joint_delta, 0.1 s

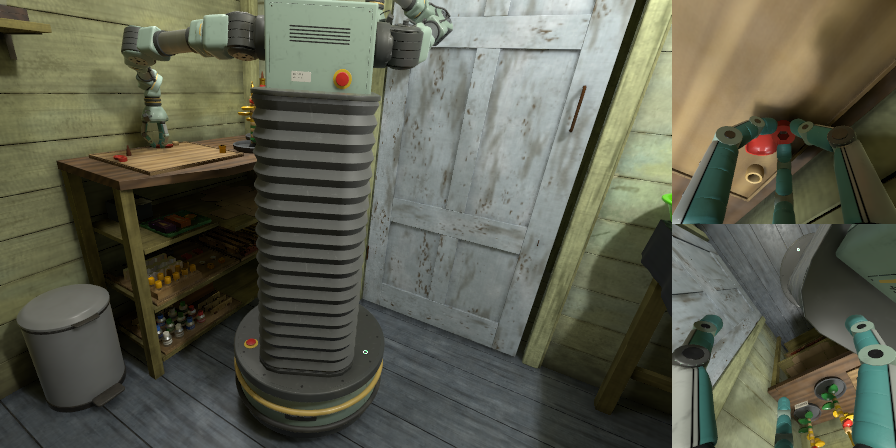R joints 103 27 -49 140 -98 139 161, 239 -137 1171, 0 0 -100, 0 100 0, 142, tips 0 -82 147, 71 41 147, -71 41 147. L joints 74 78 -99 61 -102 78 88, 376 682 826, 0 0 -100, -63 77 0, 20, tips 0 16 146, 15 -8 147, -18 -10 146. Torso joints 382. Base. Camera -1017 -82 1117, 92 1 -39, 4 -100 6

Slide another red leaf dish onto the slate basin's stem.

Ri500500500 L508504501506493509500485t500493497i488506494m511506495 B500500500
